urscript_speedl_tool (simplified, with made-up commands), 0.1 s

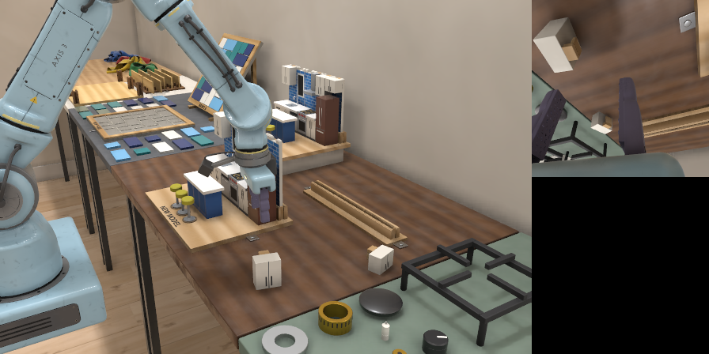R -29 430 911, 4 100 2, -29 0 96, 54. Base. Camera 568, -1 38 92, 100 2 0

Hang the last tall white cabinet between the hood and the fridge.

speedl(in_tool([0.033, -0.130, 0.092, -0.05, 0.20, 0.10]), a=5)
rq_move(62)
set_base([0.000, 0.000, 0.00])
